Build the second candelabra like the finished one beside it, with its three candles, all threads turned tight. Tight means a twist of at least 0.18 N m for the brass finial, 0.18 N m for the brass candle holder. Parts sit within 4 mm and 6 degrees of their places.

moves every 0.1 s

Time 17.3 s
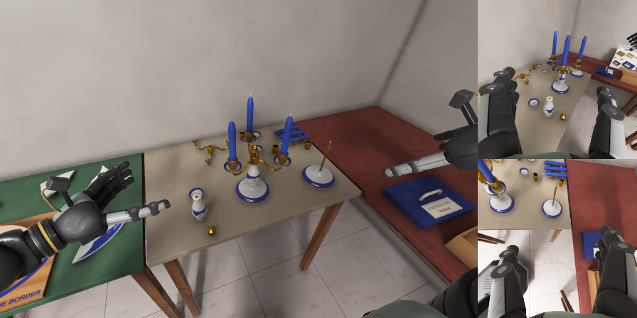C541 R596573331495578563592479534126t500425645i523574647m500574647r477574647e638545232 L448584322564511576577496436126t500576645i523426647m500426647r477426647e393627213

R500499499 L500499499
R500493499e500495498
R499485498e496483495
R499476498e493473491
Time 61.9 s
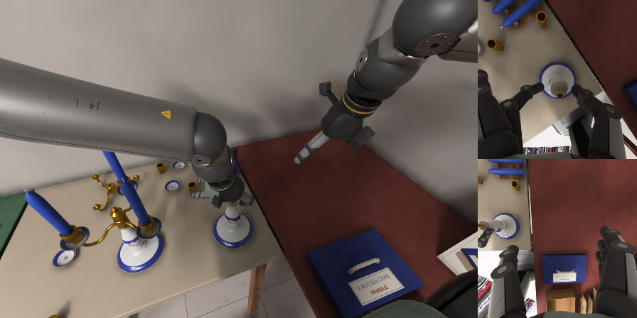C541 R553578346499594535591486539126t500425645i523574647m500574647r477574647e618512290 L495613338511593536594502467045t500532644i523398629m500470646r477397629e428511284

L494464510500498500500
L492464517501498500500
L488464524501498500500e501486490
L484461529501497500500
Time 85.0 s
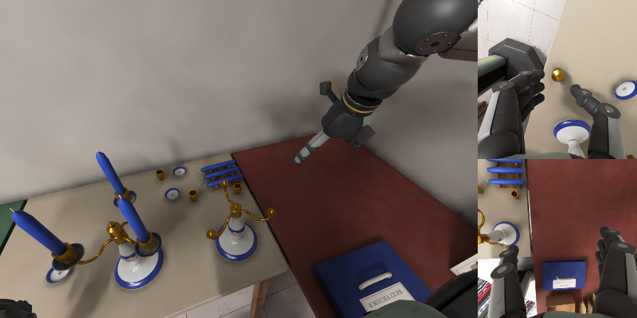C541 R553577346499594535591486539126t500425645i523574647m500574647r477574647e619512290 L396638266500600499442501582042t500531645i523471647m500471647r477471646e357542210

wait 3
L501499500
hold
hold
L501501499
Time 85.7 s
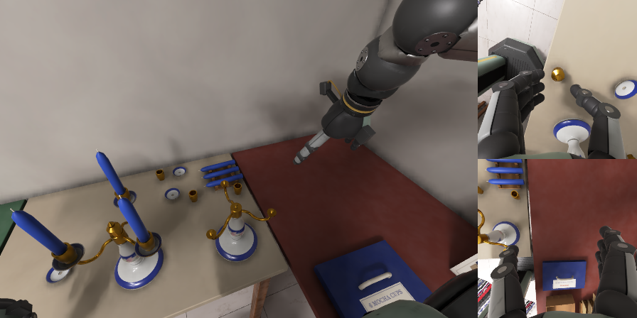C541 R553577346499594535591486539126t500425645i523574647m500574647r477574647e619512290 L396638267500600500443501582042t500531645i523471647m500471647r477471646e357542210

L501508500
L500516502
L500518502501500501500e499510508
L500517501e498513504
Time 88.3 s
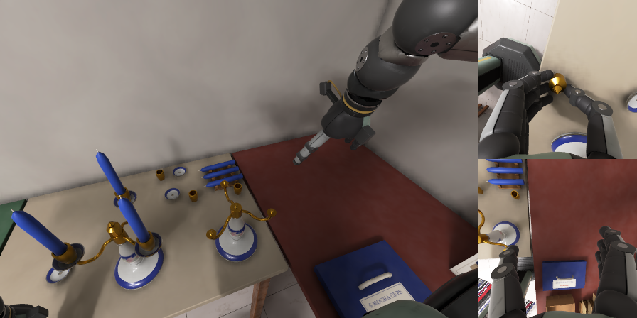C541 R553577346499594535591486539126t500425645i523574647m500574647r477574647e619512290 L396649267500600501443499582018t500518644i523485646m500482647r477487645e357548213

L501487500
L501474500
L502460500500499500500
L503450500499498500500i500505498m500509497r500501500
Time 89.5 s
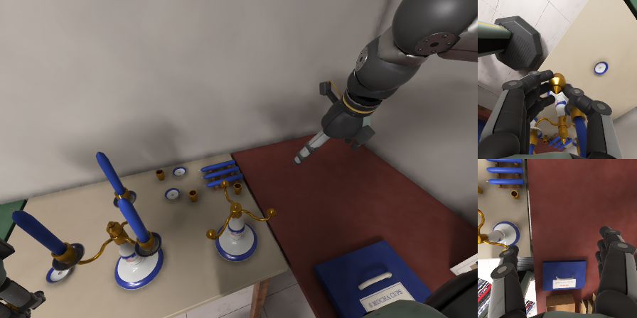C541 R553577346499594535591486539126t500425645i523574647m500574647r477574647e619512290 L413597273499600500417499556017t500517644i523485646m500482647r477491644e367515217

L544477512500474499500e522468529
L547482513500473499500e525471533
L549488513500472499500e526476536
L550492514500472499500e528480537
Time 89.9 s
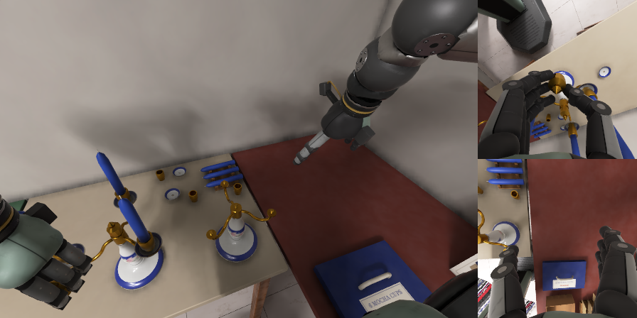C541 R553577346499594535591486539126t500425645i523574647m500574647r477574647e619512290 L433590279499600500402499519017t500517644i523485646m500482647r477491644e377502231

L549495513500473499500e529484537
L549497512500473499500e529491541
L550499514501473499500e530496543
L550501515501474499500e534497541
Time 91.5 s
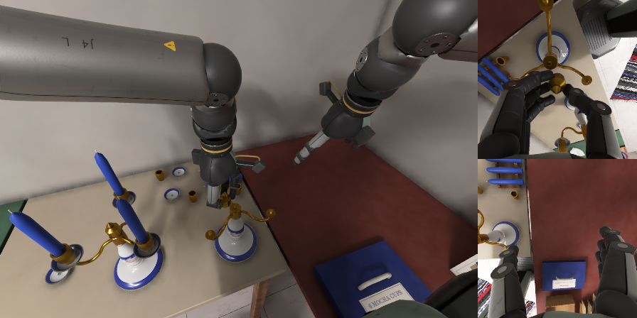C541 R553577346499594535591486539126t500425645i523574647m500574647r477574647e618511290 L490598326500600499476499403017t500517644i523485646m500482647r477491644e432507282

L502501507501495499500
L501501504501497500500
hold
hold
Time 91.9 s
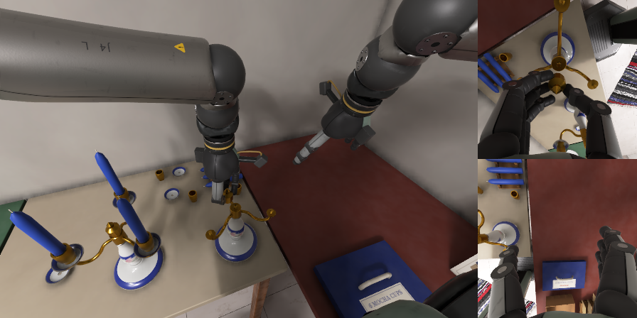C541 R553577346499594535591486539126t500425645i523574647m500574647r477574647e618511290 L491599329500600500482500402017t500517644i523485646m500482647r477491644e434508283

hold
hold
L499499499
L500499499
L505501497501500500500
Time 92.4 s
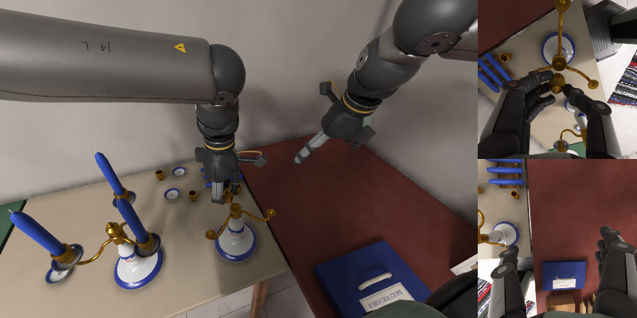C541 R553577346499594535591486539126t500425645i523574647m500574647r477574647e618511290 L491599329500600500482500402017t500517644i523485646m500482647r477491644e434508283

L509504495502500500500
L509504495
L507503496502500500500
L505502497
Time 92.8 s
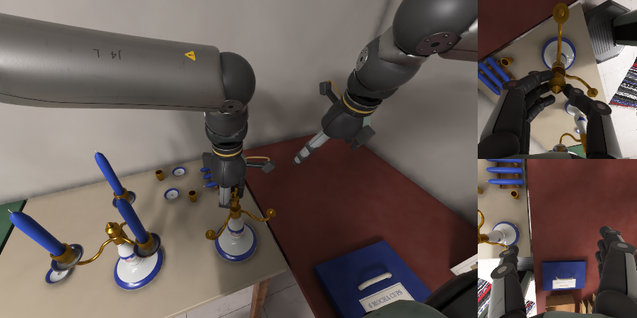C541 R553577346499594535591486539126t500425645i523574647m500574647r477574647e618511290 L495601328500600503482503402017t500517644i523485646m500482647r477491644e435509284

L504501497
hold
hold
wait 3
L498499498
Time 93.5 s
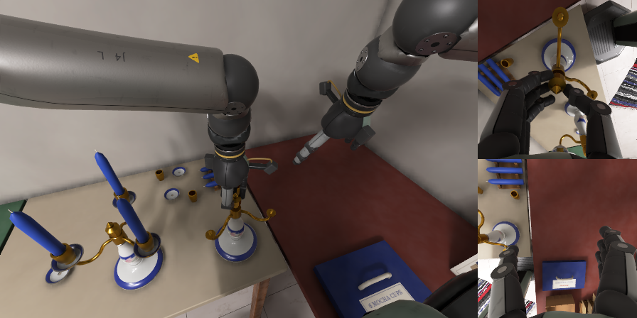C541 R553577346499594535591486539126t500425645i523574647m500574647r477574647e618511290 L496601328500600503482503402017t500517644i523485646m500482647r477491644e436509284

hold
hold
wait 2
L500499499
L500500499
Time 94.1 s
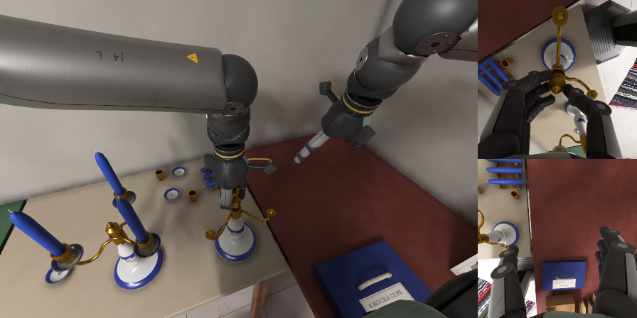C541 R553577346499594535591486539126t500425645i523574647m500574647r477574647e618511290 L496601328500600503482503402017t500517644i523485646m500482647r477491644e436509284

L500502499
L499503499
L499504498
L499504498
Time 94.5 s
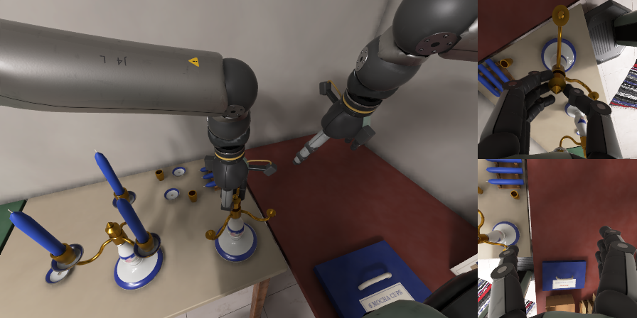C541 R553577346499594535591486539126t500425645i523574647m500574647r477574647e618511290 L496603328500600503482503402017t500517644i523485646m500482647r477491644e436510285

L499504498
L499503499
hold
L499499499
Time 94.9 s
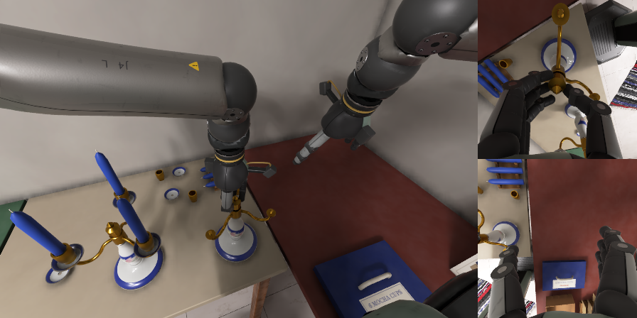C541 R553577346499594535591486539126t500425645i523574647m500574647r477574647e618511290 L496604328500600503482503402017t500517644i523485646m500482647r477491644e436511285

Lt500489496m500513495
hold
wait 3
L500499500500524501500
L501500502500549501500
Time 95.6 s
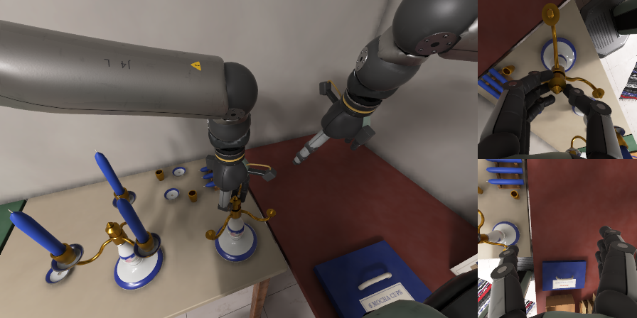C541 R553577346499594535591486539126t500425645i523574647m500574647r477574647e618511290 L496604328500600503458502409017t500517644i523485646m500483647r477491644e437510285

L502500502500557500500e509488493
L502500502500558499500
L503500501500560500500e512487492
L504500500500559500500
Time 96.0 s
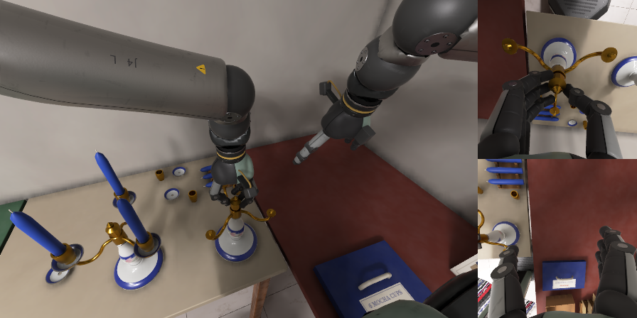C541 R553577346499594535591486539126t500425645i523574647m500574647r477574647e618512290 L497604330502600502404502473017t500517644i523485646m500483647r477491644e440505282

L504500499500559500500e516489491
L504500499500559500500e517489491
L504500497500559500500e518490491
L504500497500559500500e518490491
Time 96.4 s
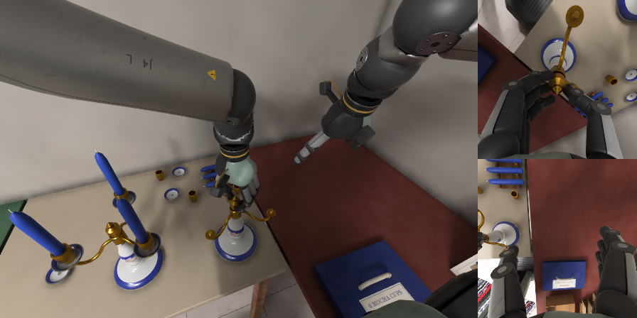C541 R553577346499594535591486539126t500425645i523574647m500574647r477574647e618511290 L499604330502600500418502558017t500517644i523485646m500483647r477491644e447499277

L503500496500559500500e514494494
L502500495500558500500e506500500
L501500494500558500500e502504502
L500500494500559500500e501503502
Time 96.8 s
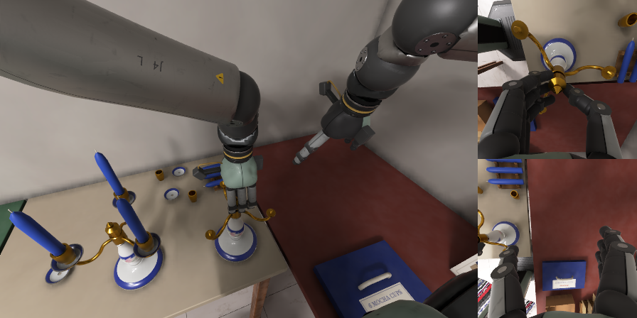C541 R552577346499594535591486539126t500425645i523574647m500574647r477574647e618511290 L500604328500600498491502600017t500517644i523485646m500483647r477491644e450498276

L499500494500559500500e501502502
L498500494499559500500e501502502
L497500495499559500500e500502501
L497500495500558500500e501500500
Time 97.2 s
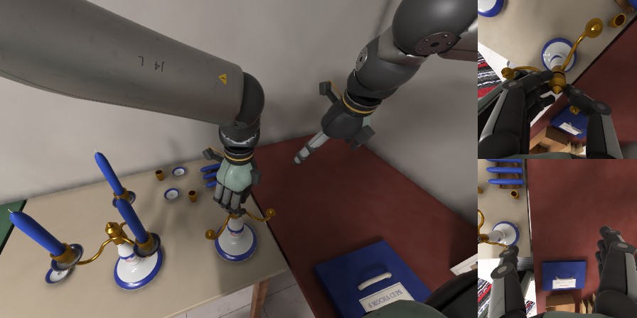C541 R552577346499594535591487539126t500425645i523574647m500574647r477574647e618511290 L500604326498600498571503570017t500517644i523485646m500483647r477491644e450498276

L496500496500560500500e500499499
L495500497500558500500e501498498
L495500498500557500500e500498498
L495500499500557500500t500491497i500506498m500510497e502496496
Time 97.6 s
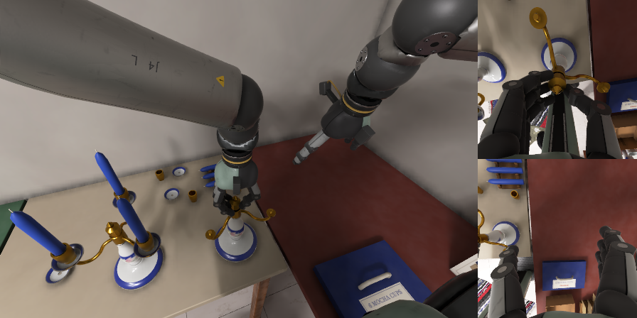C541 R552577346499594535591486539126t500425645i523574647m500574647r477574647e618511290 L498605326497600500600503491017t500517644i523485646m500483647r477491644e450497275

L495500500500556500500t500497499i500502499m500504499e502496497
L495500500500556500500t500501500i500499500m500499500e501497497
L496500501500555500500r500499500e501498497
L496500502500555500500t500501500m500499500r500498500e501499498
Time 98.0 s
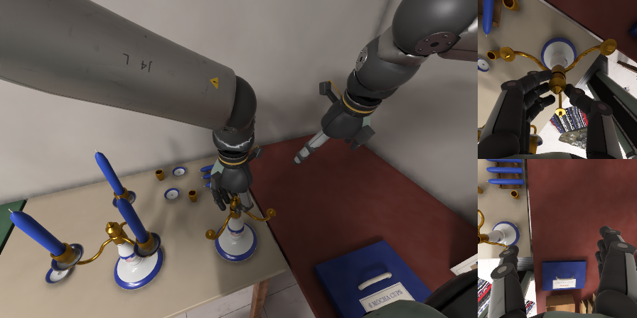C541 R553577346499594535591486539126t500425645i523574647m500574647r477574647e618511290 L496605326497600502560503420021t500519645i523483646m500481647r477490644e450495273

L498499502500541500500t500501500i500499500m500499500e499500501
Lt500502500i500498500m500498500r500496500
L500499498500487500500t500506499i500494500m500494499r500491501
L501499496500461500500t500509500i500492501m500493500r500488502
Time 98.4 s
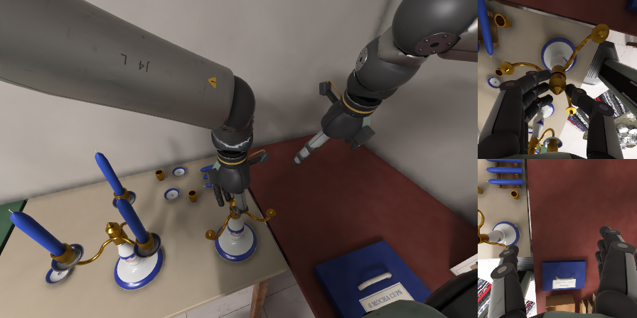C541 R553577346499594535591486539126t500425645i523574647m500574647r477574647e618511290 L496605326497600502553503415027t500523644i523480646m500478647r477484644e449495274

L503499496500448499500m500495500r500489502
L503499497500445499500t500504500
L503499498500445499500t500501500i500498500r500496501
L504499499501444500500r500497501
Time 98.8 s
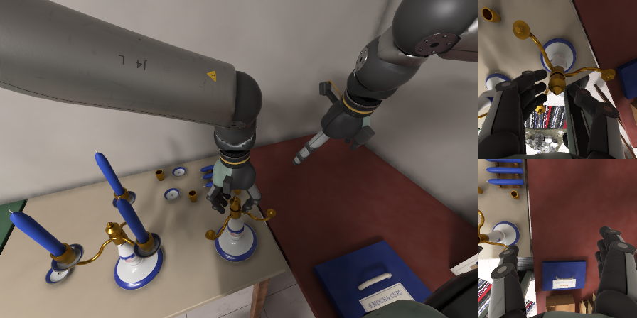C541 R553577346499594535591486539126t500425645i523574647m500574647r477574647e618511290 L498605326498600500598502481036t500528645i523475647m500474647r477476646e445501279

L504499500501444500500
L503499500500445500500
L501499501500445499500
L501500502501444499500
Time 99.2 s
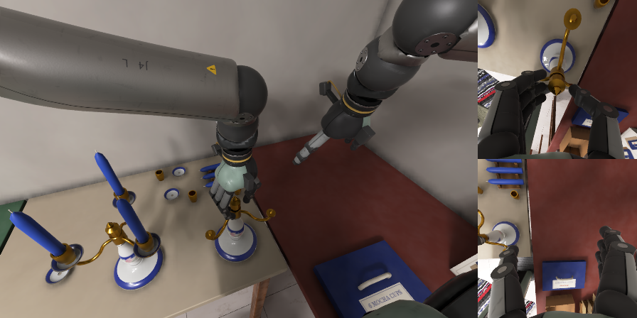C541 R553577346499594535591487539126t500425645i523574647m500574647r477574647e618512290 L499604327500600499580501560036t500528645i523474647m500474647r477474647e441507284

L500500502501445500500e499511507
L500499502501446500500
L500499502501444500500
L499499501500444500500e501508504
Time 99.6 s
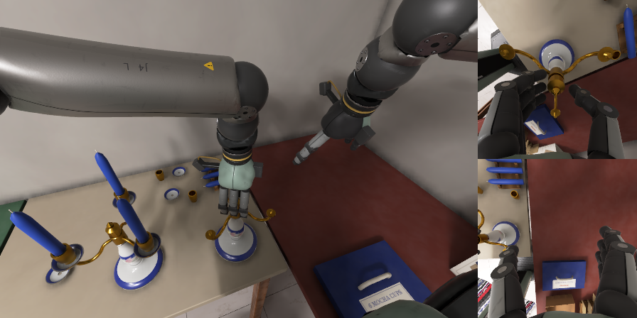C541 R553577346499594535591486539126t500425645i523574647m500574647r477574647e618512290 L500605328500600500510500600036t500528645i523474647m500474647r477474647e439513287

L498499501500445500500e503502501
L498499501501444500500e503500500
L497499501501444500500e501501501
L496499500500446500500e501500500
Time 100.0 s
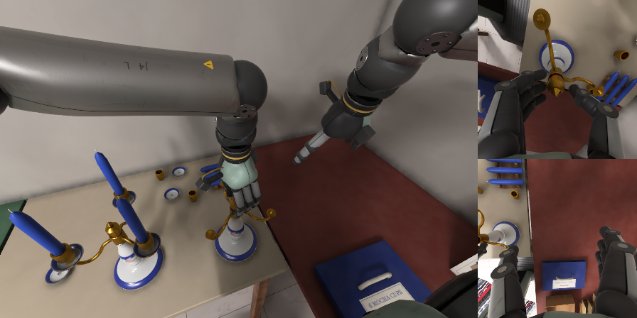C541 R553577346499594535591486539126t500425645i523574647m500574647r477574647e618511290 L499604329500600501433499575036t500528645i523474647m500474647r477474647e439513287

L497499500500444500500e500501501
L497499499500444500500e500500500
L497499498500446500500e499500500
L496500497500446500500e498500500
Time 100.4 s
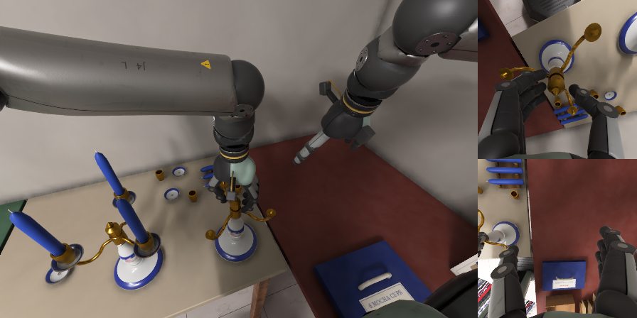C541 R553577346499594535591486539126t500425645i523574647m500574647r477574647e618512290 L498604329499600500400499501036t500528645i523474647m500474647r477474647e439513287

L496499497501444500500e498500500
L497499497501445500500e498501500
L498499496500445500500e499500499
L498500496500446500500i500501500m500501500r500501500e498504502
